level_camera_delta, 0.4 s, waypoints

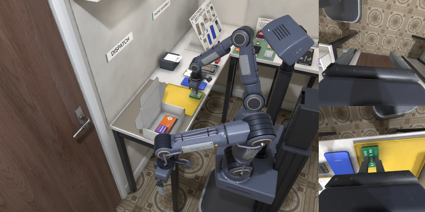R 152 1106 1238, 0 100 0, -46 0 -89, 19. L -34 942 542, 0 100 0, -39 0 -92, 110. Base. Camera 1137, -5 70 72, 100 7 0

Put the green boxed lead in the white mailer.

R502490502500498500538 L500500500500500500500 B500500500
